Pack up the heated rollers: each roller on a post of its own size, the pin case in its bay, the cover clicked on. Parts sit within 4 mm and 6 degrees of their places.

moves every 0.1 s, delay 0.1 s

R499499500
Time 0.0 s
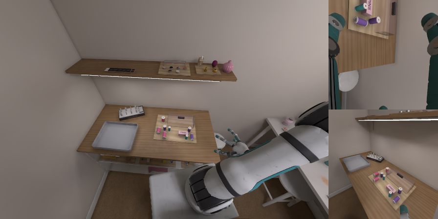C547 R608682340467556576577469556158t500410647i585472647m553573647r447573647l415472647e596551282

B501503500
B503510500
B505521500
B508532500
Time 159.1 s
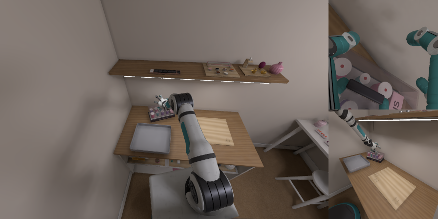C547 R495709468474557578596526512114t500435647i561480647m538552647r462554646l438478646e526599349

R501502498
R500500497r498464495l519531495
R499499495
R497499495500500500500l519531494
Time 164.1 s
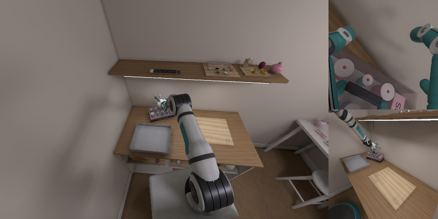C547 R494710468476557578596524512127t500428647i567478647m541558647r456556646l432481646e525600349

Rt500495500i506498500m504505500r499473500l514523500
Rt500492500i509497500m506507500r497477502l510522502
Rt500492500i508497500m505507500r496478503l508521502
Rt500495500m503504500r497479503l509520502
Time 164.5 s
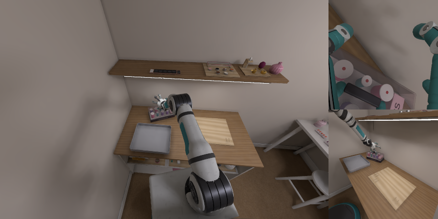C547 R493709468476557579596524512138t500422647i574476647m546563647r452558647l427482647e525600349

Rr497479502l509519501
Rr498480501l509518501
R501500501r498481501l509516501
R501498501r499482501l508515501
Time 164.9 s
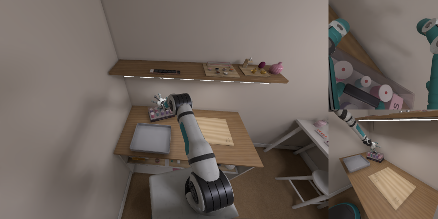C547 R493708469476557579596524512147t500417647i578474647m549567647r449559649l424483648e525600349

R501495500r500484501l508513501
R501490500r500485500l508512500
R501484500r501486500l508511500
R501477499501500501500r503487501l509509501
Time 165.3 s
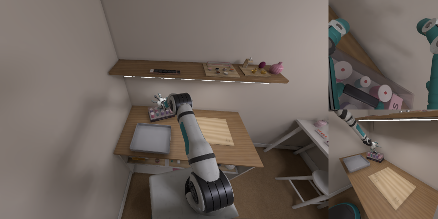C547 R493707468476557578596524512148t500417647i578474647m549567647r446560648l422483648e525599349

R502472497502500501500r506487501l511508501
R503470493r505501500l505498500
R504468490502500501500r503515499l494489499
R506467484504500501500r500516499l492488499
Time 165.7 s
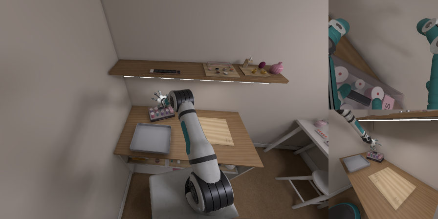C547 R494696468475555580596525513141t500417647i578474647m549567647r450549648l430490648e525590347

R509470476504500501500r500512499l494489499
R509477472503500501500r500505499
R509486472503500501500
R508494478r500501499l499499499
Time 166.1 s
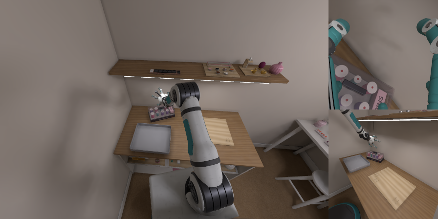C547 R496683459474550583596525514149t500418647i578474647m549567647r452566647l423476647e527576340

R506498485501500501500
R504499491501500501500
hold
hold
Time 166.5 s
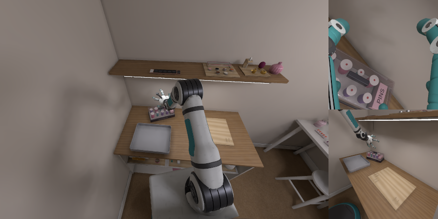C547 R498682452474547584595526515149t500417647i578474647m549567647r452567647l422475647e528572338

hold
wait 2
R503499499
hold
hold
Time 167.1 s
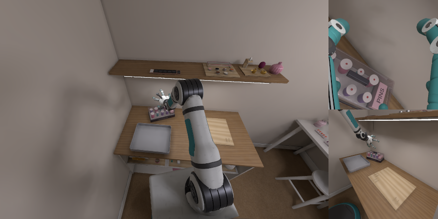C547 R499682452474547584595526515149t500417647i578474647m549567647r452567647l422475646e529572338

hold
hold
hold
hold
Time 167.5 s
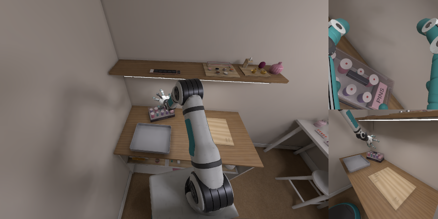C547 R499682452474547584595526515149t500417647i578474647m549567647r452567647l422475646e529572338

hold
hold
hold
hold
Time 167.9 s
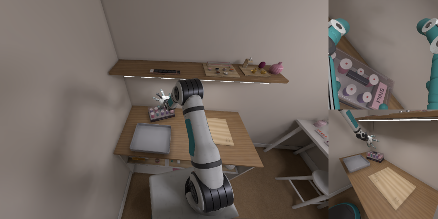C547 R499682452474547584595526515149t500417647i578474647m549567647r452567647l422475646e529572338

done
